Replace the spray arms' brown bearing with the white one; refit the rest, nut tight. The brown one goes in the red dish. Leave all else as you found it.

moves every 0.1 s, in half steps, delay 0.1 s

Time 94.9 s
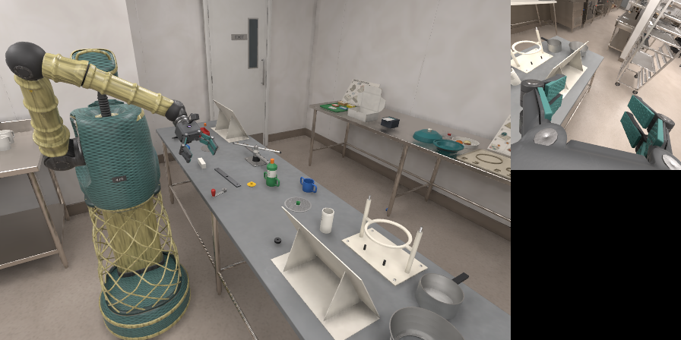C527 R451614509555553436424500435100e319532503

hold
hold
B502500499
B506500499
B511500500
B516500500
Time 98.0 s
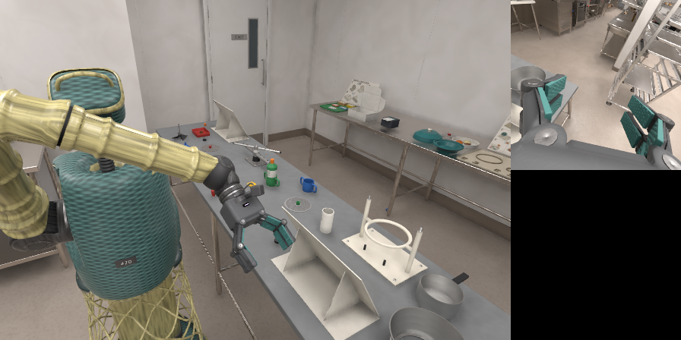C527 R511614372555553435423500436100e379532368

B572500499
B572500499
B570500499
B568500499
B566500499
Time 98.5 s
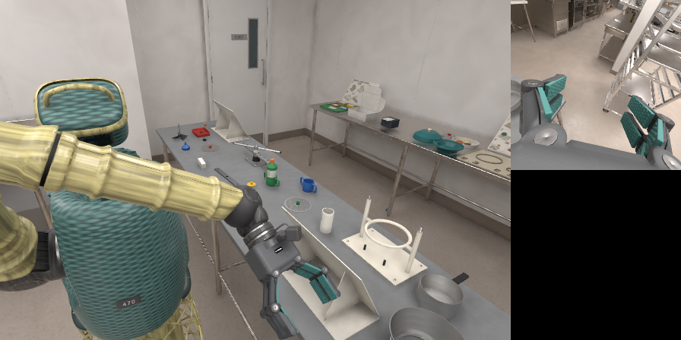C527 R527614335554553435423500436100e395532332

B564500499
B561500499
B558500499
B554499499
B551499499
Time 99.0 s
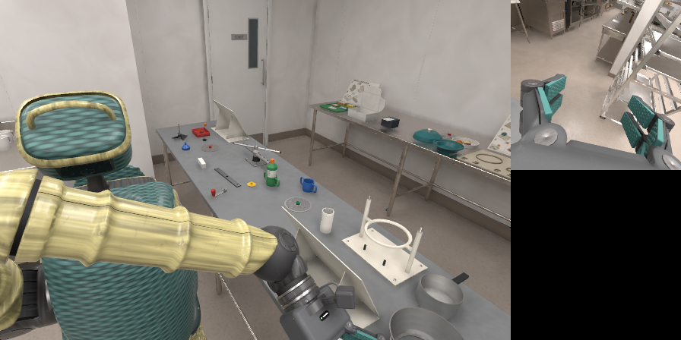C527 R541614303554553435423500436100e409532300

B548500501
B545500501
B540500499
B536500500
B532500500
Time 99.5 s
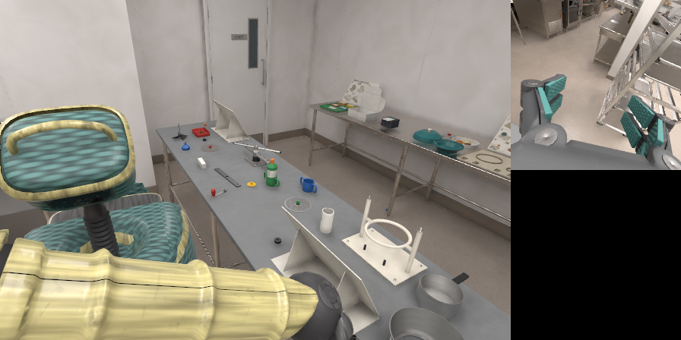C527 R551614279554553435423500436100e419532277

B528500499
B524500500
B519500500
B514500500
B510500500
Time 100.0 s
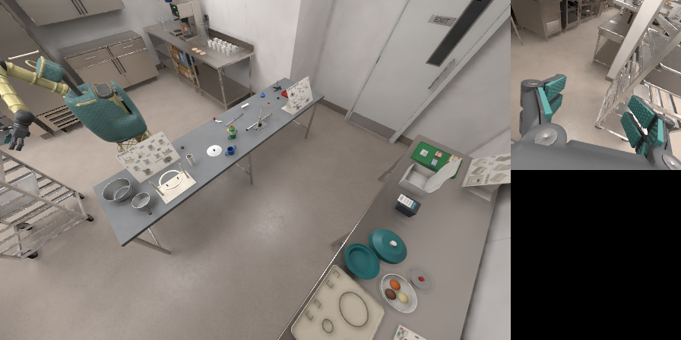C555 R065712455452553430417500556100e026630581

hold
hold
hold
hold
hold
